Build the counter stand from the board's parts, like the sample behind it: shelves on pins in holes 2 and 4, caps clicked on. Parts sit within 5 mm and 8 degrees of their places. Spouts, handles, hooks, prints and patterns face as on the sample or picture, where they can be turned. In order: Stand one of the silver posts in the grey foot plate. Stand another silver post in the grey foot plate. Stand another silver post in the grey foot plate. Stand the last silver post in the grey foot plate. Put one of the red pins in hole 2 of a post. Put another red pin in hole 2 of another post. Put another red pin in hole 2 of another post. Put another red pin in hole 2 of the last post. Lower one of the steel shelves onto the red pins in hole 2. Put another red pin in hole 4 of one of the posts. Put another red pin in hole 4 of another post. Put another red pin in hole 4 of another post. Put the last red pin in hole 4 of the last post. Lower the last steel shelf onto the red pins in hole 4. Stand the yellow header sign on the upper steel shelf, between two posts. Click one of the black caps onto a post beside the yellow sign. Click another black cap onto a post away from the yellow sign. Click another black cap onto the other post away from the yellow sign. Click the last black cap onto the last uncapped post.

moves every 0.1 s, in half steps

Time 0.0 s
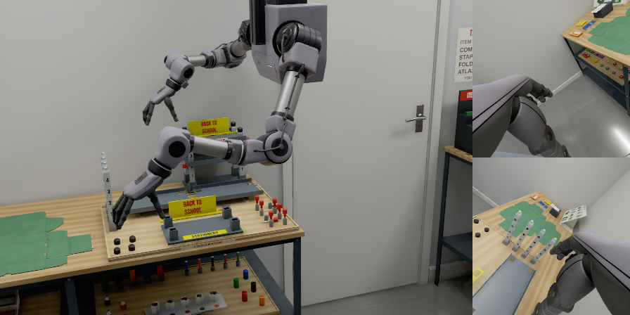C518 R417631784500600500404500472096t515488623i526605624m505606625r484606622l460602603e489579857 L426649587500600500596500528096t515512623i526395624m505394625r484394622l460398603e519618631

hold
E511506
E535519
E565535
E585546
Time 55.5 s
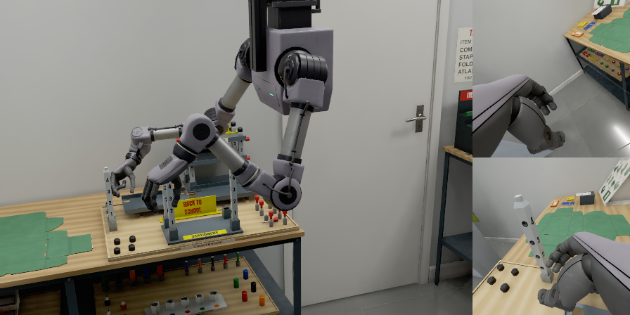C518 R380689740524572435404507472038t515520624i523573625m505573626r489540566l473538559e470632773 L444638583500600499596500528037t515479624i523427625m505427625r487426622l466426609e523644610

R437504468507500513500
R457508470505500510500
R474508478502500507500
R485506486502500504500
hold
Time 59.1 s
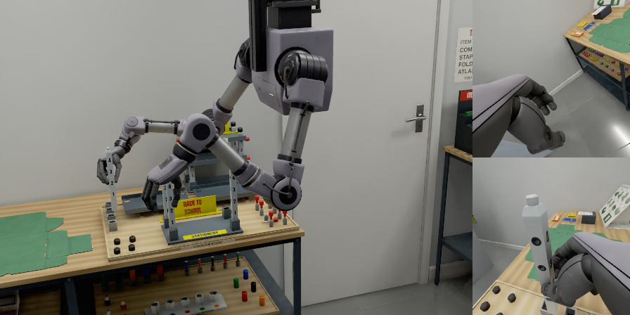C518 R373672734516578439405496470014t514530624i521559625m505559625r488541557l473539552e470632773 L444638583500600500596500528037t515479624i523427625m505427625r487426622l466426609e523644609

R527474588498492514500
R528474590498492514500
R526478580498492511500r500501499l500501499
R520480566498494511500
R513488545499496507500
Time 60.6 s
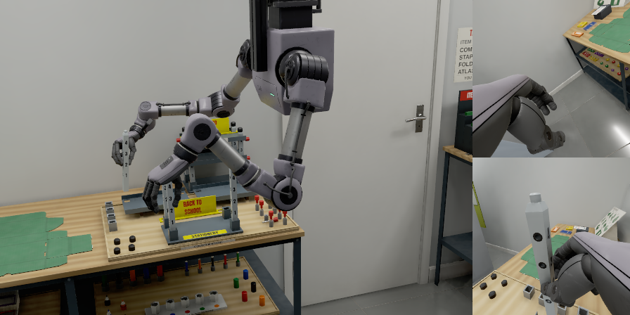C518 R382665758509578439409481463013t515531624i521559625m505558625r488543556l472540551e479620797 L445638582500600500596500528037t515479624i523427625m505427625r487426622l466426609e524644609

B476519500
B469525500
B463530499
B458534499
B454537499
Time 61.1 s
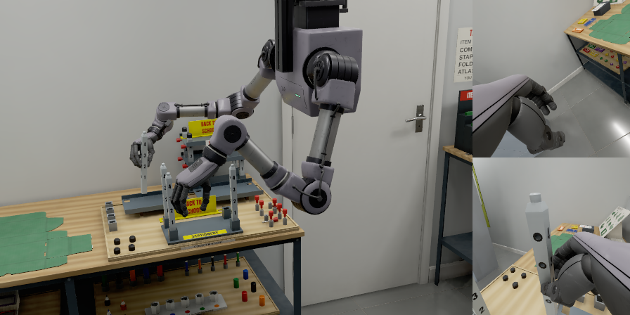C518 R404665750509578439409481463013t515531624i521559625m505558625r488543556l472540551e501620788 L466638573500600500596500528037t515479624i523427625m505427625r487426622l466426609e545644600

B451539500
B448542500
B448542499
B449541499
B450541499
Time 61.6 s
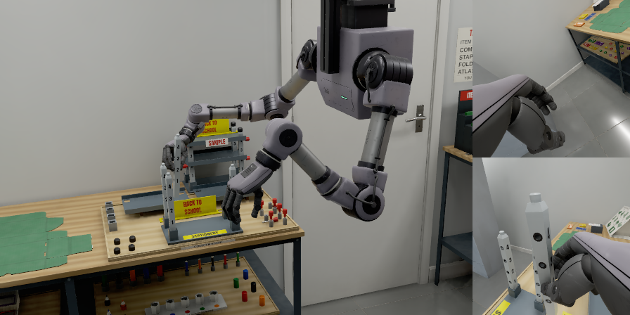C518 R437665736509578439409481463013t515531624i521559625m505558625r488543556l472540551e535620774 L499638560500600500596500528037t515479624i523427625m505427625r487426622l466426609e579644586

B454538499
B458534500
B462530500
B468526500
B475520499
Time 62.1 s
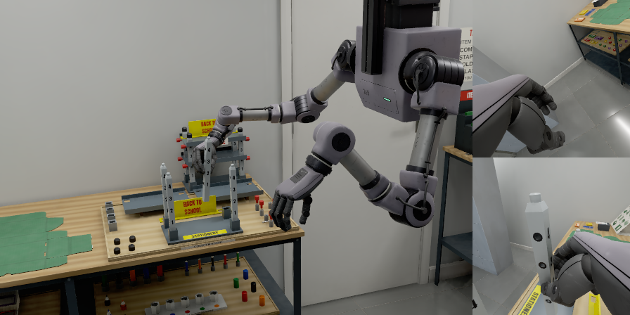C518 R465665725509578439409482463013t515531624i521559625m505558625r488543556l472540551e561620763 L526638548500600500596500528037t515479624i523427625m505427625r487426622l466426609e605644575

B482514499
B490508500
hold
hold
hold
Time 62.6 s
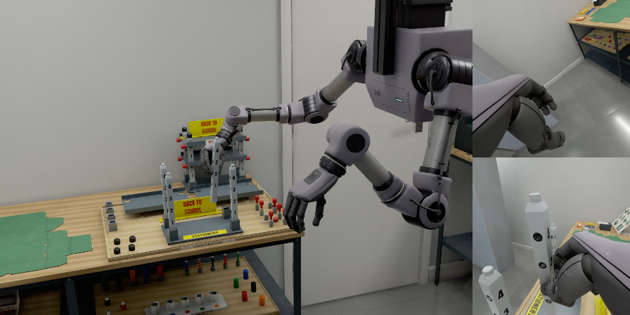C518 R470665723509578438409481463013t515531624i521559625m505558625r488543556l472540551e567620760 L532638546500600500596500527037t515479624i523427625m505427625r487426622l466426609e611644572

hold
hold
hold
R504504507500502497500
R509510517501504493500
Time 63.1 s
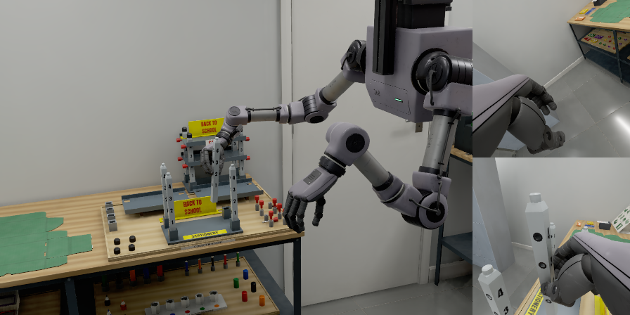C518 R471666724509578438408483464013t515531624i521559625m505558625r488543556l472540551e568620761 L532638546500600500596500527037t515479624i523427625m505427625r487426622l466426609e611644572

R518522533501506487500
R526530546501508484500
R529532548501508482500
R527532547501508482500
R520522535501506487500
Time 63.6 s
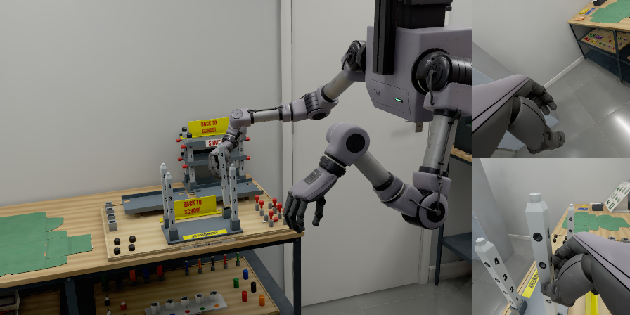C518 R477673735516577438405496470013t515531624i521559625m505558625r488543556l472540551e570617764 L532638546500600500596500527037t515479624i523427625m505427625r487426622l466426609e611644572

R511514521501504493500
R505506510501502496500
hold
hold
hold
R500496500
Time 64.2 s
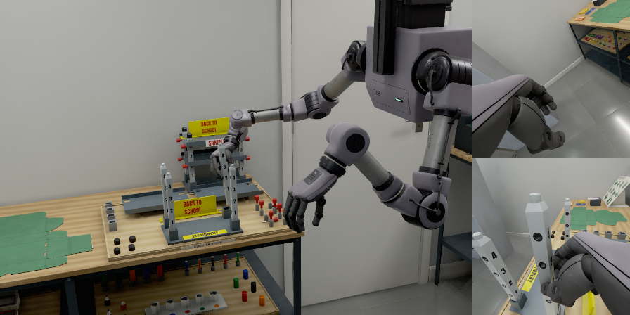C518 R479675737518577438404500472013t515531624i521559625m505558625r488543556l472540551e571617765 L532638546500600500596500527037t515479624i523427625m505427625r487426622l466426609e611644572

R499492501499500504500
R499492501496502507500
R500496503495504509500
R501502501495504509500
R501506501495504509500
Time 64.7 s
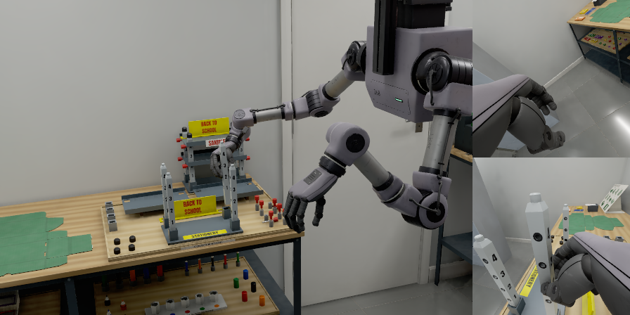C518 R479674738512575435404493474013t515531624i521559625m505558625r488543556l472540551e573616767 L532638546500600500596500527037t515479624i523427625m505427625r487426622l466426609e611644572

R500506500496502507500
R501508499
hold
hold
hold
R499500501
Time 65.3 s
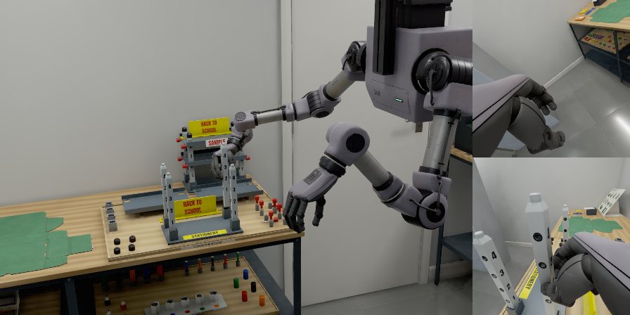C518 R479675737509575434404490475013t515531624i521559625m505558625r488543556l472540551e573616767 L532638546500600500596500527037t515479624i523427625m505427625r487426622l466426609e611644572

hold
R500504500500502503500
R500506500
R500508500
R500508500t507537482i498479491m500483491
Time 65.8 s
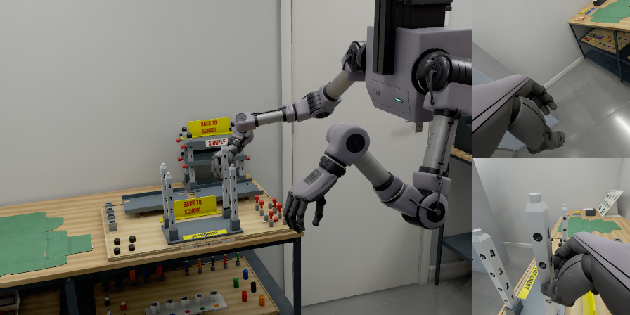C518 R479677737508575434404489476013t515531624i521559625m505558625r488543556l472540551e573617766 L532638546500600500596500527037t515479624i523427625m505427625r487426622l466426609e611644572

R500510500
R500512500
R500508500
R501508501
R503508500
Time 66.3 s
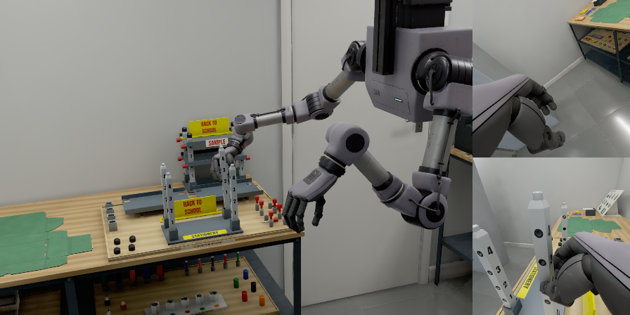C518 R478678738507575434404488476013t517532623i522560626m505558625r488543556l472540551e573618765 L532638546500600500596500527037t515479624i523427625m505427625r487426622l466426609e611644572

hold
Rt504535483i498477489
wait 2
R504504498
R504502498
R504496498t503535484i498477490
R503490500
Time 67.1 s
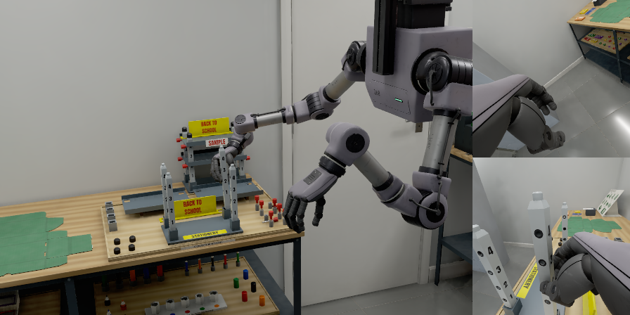C518 R478678737508575434404488476013t517532623i522560626m505558625r488543556l472540551e573618766 L532638546500600500596500527037t515479624i523427625m505427625r487426622l466426609e611644572

R500486500
R499490501
hold
hold
R500498500
R500498500499498501500
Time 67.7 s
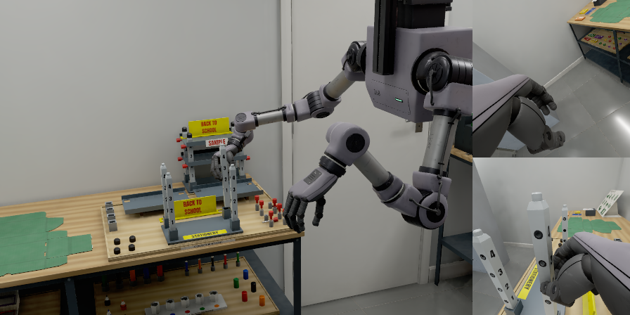C518 R479676737508575434404489476013t516531624i522559626m505558625r488543556l472540551e574617767 L532638546500600500596500527037t515479624i523427625m505427625r487426622l466426609e611644572

R501498501497498503500
R501500501499498504500
R501502501499498504500
R500504500
R500506500499498501500
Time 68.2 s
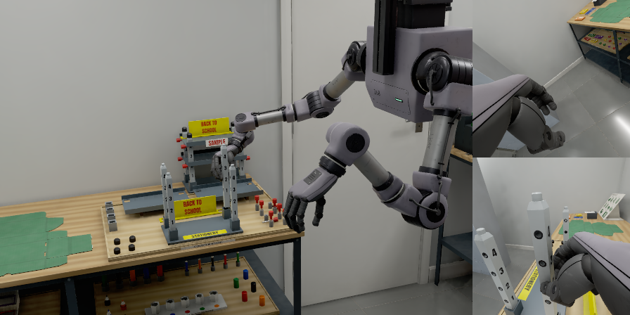C518 R479677738507574433404485474013t516531624i522559626m505558625r488543556l472540551e573617766 L532638546500600500596500527037t515479624i523427625m505427625r487426622l466426609e611644572

R500506500
R500508500
R500510500t503536483
R500510500
R500506500
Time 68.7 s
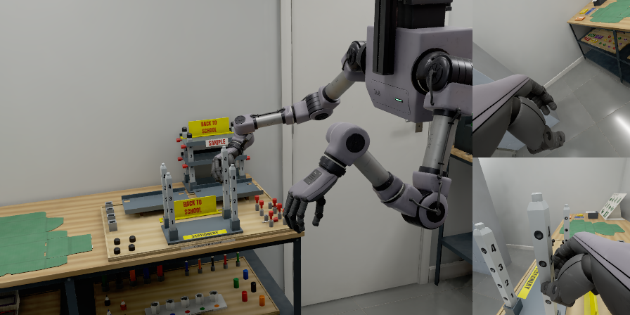C518 R479679738507574433405485474013t515531623i522559626m505559625r488543556l472540551e572618765 L532638546500600500596500527037t515479624i523427625m505427625r487426622l466426609e611644572

hold
hold
R500504500500502500500
R500508500
R499514499501502499500
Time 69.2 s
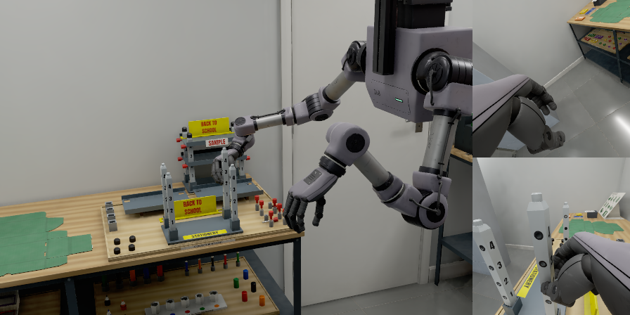C518 R479681737506574433404485475013t515531623i522559626m505559625r488543556l472540551e572619764 L532638546500600500596500527037t515479624i523427625m505427625r487426622l466426609e611644572

R499518499501504499500
R500520500
R500522500
R499520499
R500518500
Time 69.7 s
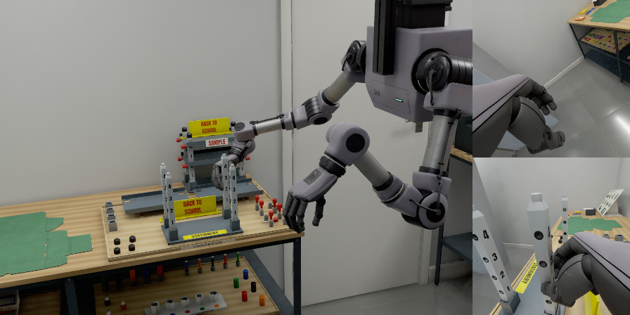C518 R479686737506574433404486476013t514531623i522559626m505559625r488543556l472540551e571621761 L532638546500600500596500527037t515479624i523427625m505427625r487426622l466426609e611644572

R500512500
R500506500t503528489i499483493m500486493
R499504501t501510497i500494498m500495498
R499504501t500499500i500501500m500501500
hold
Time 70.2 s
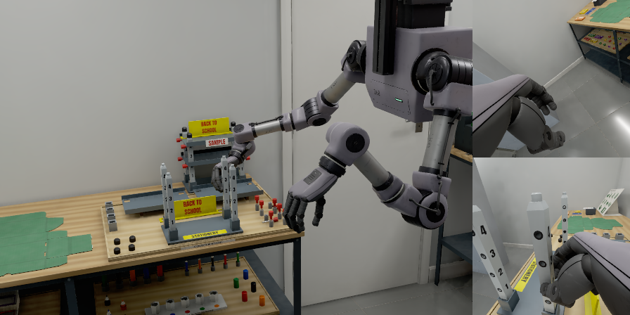C518 R479688737506574433404486476016t515529624i522561626m505560626r488543556l472540551e569622759 L532638546500600500596500527037t515479624i523427625m505427625r487426622l466426609e611644572

Rt499500500i500501500m500501500
Rt499500500
Rt499498500i500502500m500503500
Rt500495499i501508499m500508499r500499503l500499502
Rt500494500i501507499r500499505l500499504
Rt501497501i500504500m500504500r500499505l500499504
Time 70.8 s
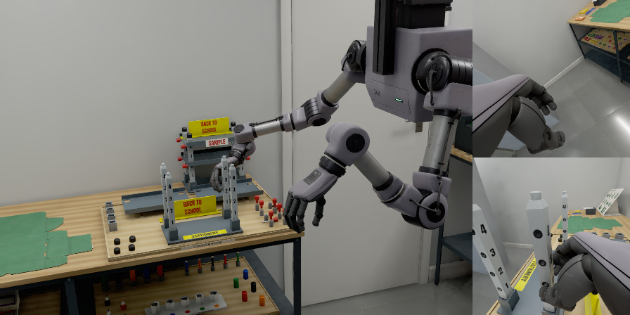C518 R479688737506574433404486476030t515524624i522568625m505568625r488542559l473539554e570622759 L532638546500600500596500527037t515479624i523427625m505427625r487426622l466426609e611644572

Rt500499501i500502500m500503500r500499506l500499505
R499500507t500497500i500505500m500505500r500499505l500499504
R496500516t500497500r500499504l500499504
R493500529
R492500539503500500500
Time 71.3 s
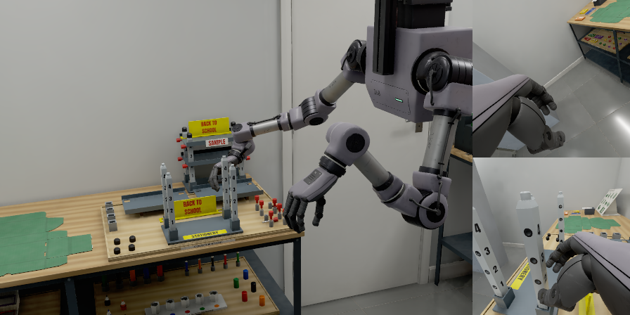C518 R478688741506574433404486476038t515521624i523573625m505573625r489540565l473538559e567621759 L532638546500600500596500527037t515479624i523427625m505427625r487426622l466426609e611644572

R496500543508502497500r500500501
R504502539514502491500
R512504531522502488500
R519506518528502488500
R526508508531504488500
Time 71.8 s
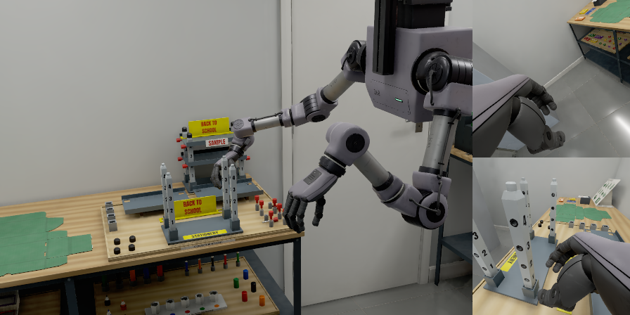C518 R481690751512585448403499477038t515520624i523574625m505573625r489540566l473538559e569619762 L532638546500600500596500527037t515479624i523427625m505427625r487426622l466426609e611644572

R530508500534506487500t500503500i500498500m500498500
R532508495535506489500t500502500i500500501m500499500
R535506492535508492500t501512498i500495499m500495499r500500499l500500499
R542504487537508493500t500502500i500498500m500499500r500499500l500499500
R548502484535508494500t500504499i500496499m500498499r500499500
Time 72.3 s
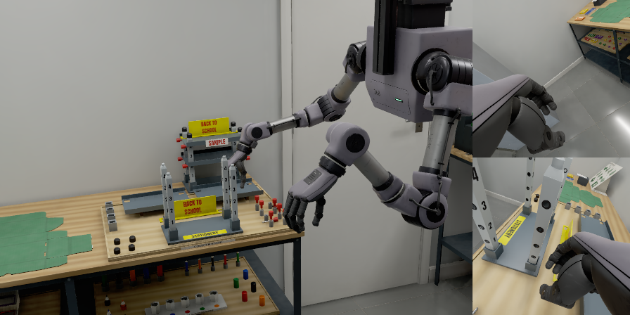C518 R490692750517595475402514485027t515528624i523570625m505570625r489540566l473538559e584620767 L532638546500600500596500527037t515479624i523427625m505427625r487426622l466426609e611644572

R552500480535508497500t501514496i499491498m500493498r500500498l500500498
R556500475537506499500t500498501i500499501m500499501r500501500l500501500
R558500472538504500500i500503501
R560502471537504501500i500505501r500500501
R557502471537502504500l500500501
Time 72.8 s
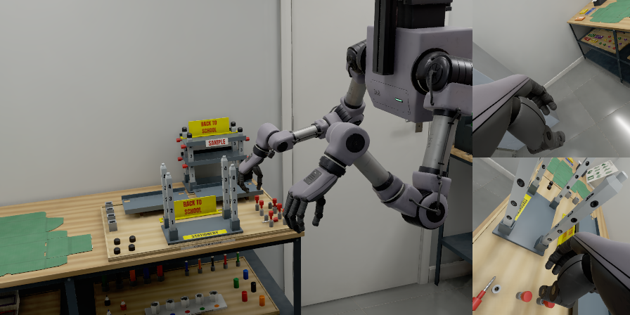C518 R507692744516598511401517497029t515525625i522569625m505569626r489540566l473538559e600628762 L532638546500600500596500527037t515479624i523427625m505427625r487426622l466426609e611644572

R554504468538500506500m500501500
R551506468537500507500
R546508469536500509500
R543512472537498510500
R543516469537498510500
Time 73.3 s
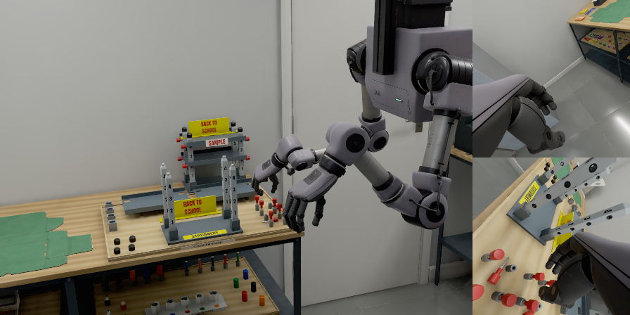C518 R520693737508590543400508501030t515525625i523570625m505569626r489540566l473538560e618642736 L532638546500600499596500527037t515479624i523427625m505427625r487426622l466426609e611644572

R543522469536496511500
R541528470534494510500
R541532470529494507500
R533530473523494505500
R521522484514496502500
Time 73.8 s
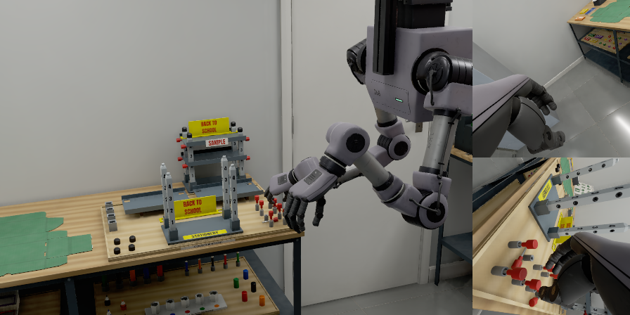C518 R530700730499576565400501498030t515525625i523570625m505570626r489540566l473538560e631644714 L532638546500600499596500527037t515479624i523427625m505427625r487426622l466426609e611644572

R511516491507498501500
R504508496
R501502499
hold
hold
R500504503
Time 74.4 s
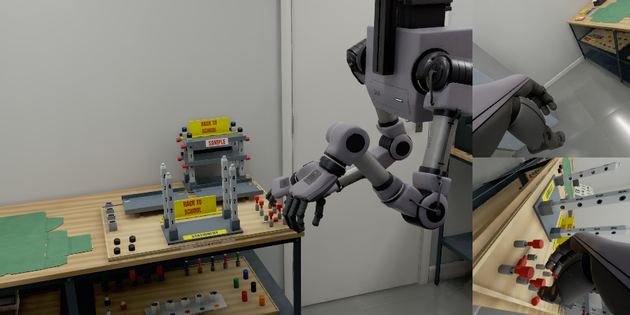C518 R531701729499575567400500498030t515525625i523570625m505570626r489540566l473538560e632644712 L532638546500600500596500527037t515479624i523427625m505427625r487426622l466426609e611644572

R499508507
R498512514501500501500
R498516517
R499518518
R499518516t500503500i500499500m500498500
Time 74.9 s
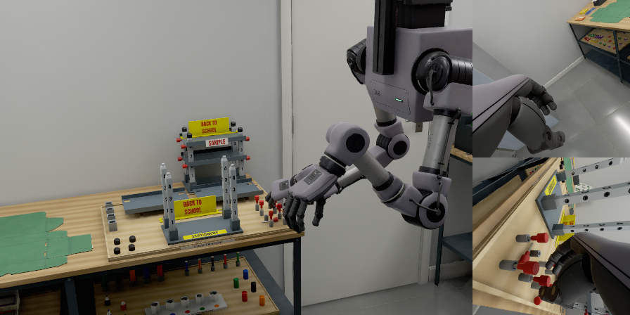C518 R530705733498574567400500498030t515525625i523570625m505569626r489540566l473538560e631644716 L532638546500600500596500527037t515479624i523427625m505427625r487426622l466426609e611644572

R500514511t500507500i500495500m500495500
R499508507m500495500
Rt500506500i500495500m500494500
Rt500505500i500495500m500494500
Rt500505500i500495500m500494500
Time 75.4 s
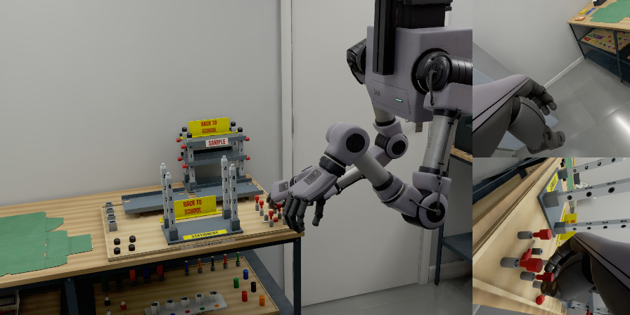C518 R530707734498574567400500498015t515533625i522563625m505562626r489540566l473538560e630644718 L532638546500600500596500527037t515479624i523427625m505427625r487426622l466426609e611644572

Rt500501500i500495500m500497500
Rt500503499i500499500m500498499
Rt501509497i500498499m500496498r500500499l500500499
Rt501515495i500496498m500494497r500500497l500500497
R500494500t501517494i499493497m500492496
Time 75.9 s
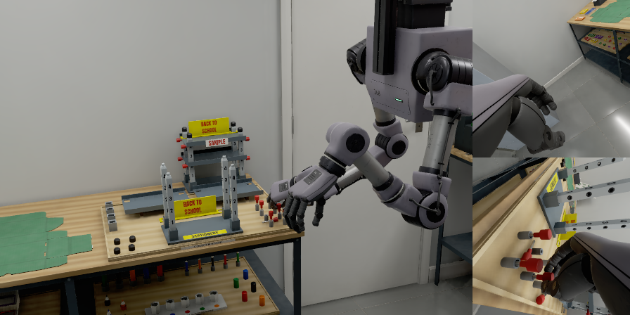C518 R530707734498574567400500498012t515535624i522562625m505560626r489540564l473538558e630644718 L532638546500600500596500527037t515479624i523427625m505427625r487426622l466426609e611644572

R500486500t501515495r500500497
R500474500r500500497l500500498
R500464500l500500498
R496454502499502501500r500500497l500500498
R492454503495504506500l500500498
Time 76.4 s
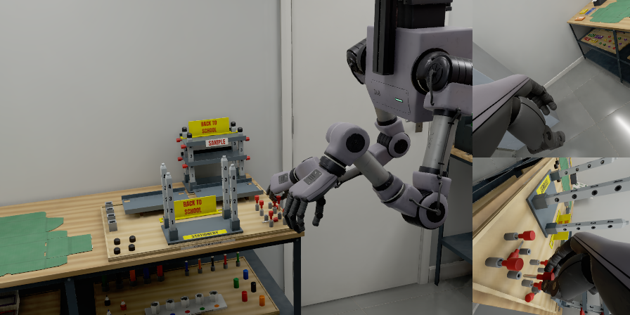C518 R530697734498575566400499499011t515535624i522561625m505560625r489540560l473538555e632643718 L532638546500600500596500527037t515479624i523427625m505427625r487426622l466426609e611644572

R485458505489508512500r500501497l500501498
R480466506485510516500
R479478508481514518500r500501498l500501498
R481484509478516521500
R482488508478518523500
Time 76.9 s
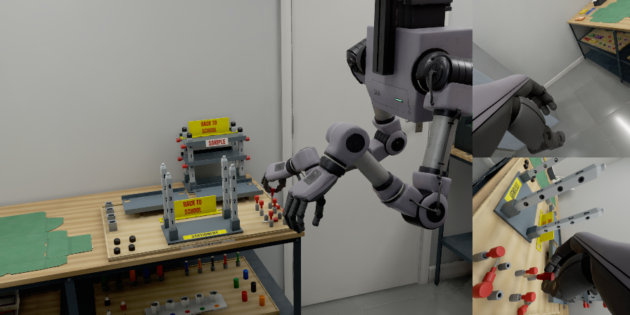C518 R524690736492585553402483513011t515535624i522561625m505560625r488541557l472539552e631642724 L532638546500600500596500527037t515479624i523427625m505427625r487426622l466426609e611644572

R485494508477518522500m500493497r500501499l500501499
R486496506477516522500
R486496509478516523500
R488498508477516522500
R486498506477516522500
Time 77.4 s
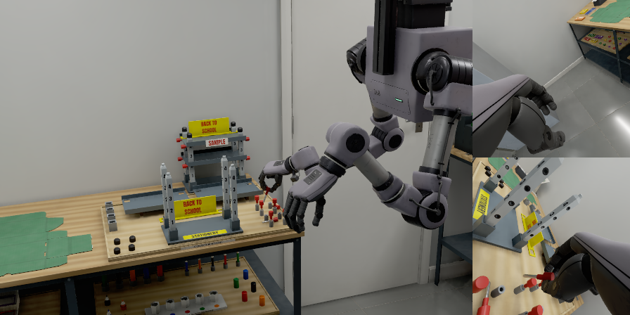C518 R520690737481591537410469531011t515535624i522561625m505560625r488542556l472540551e630641731 L532638546500600500596500527037t515479624i523427625m505427625r487426622l466426609e611644572

R486496506477516522500
R486496506477514522500
R488498508477514522500
R488500508475516524500
R486498506475516524500
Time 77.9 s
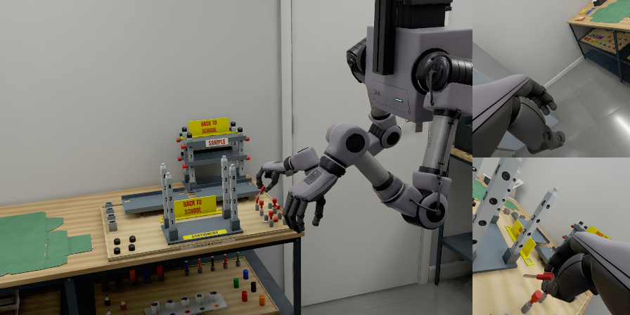C518 R516689738464591518426460554011t515535624i522561625m505560625r488542556l472540551e629639736 L532638546500600500596500527037t515479624i523427625m505427625r487426622l466426609e611644572

R486498506475516524500
R486500506477516522500
R485500505477516522500
R483500506475516524500
R482500508475516524500
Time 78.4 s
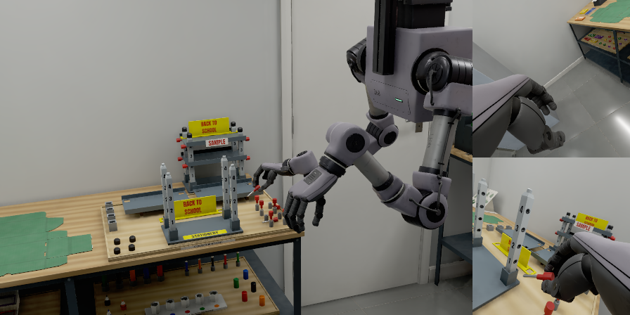C518 R511689740446584504444461573011t515535624i522561625m505560625r488542556l472540551e627639738 L532638546500600500596500527037t515479624i523427625m505427625r487426622l466426609e611644572

R479500508477518522500
R478500506477518522500
R472500507475518524500
R471500508478516523500
R469500507481514521500
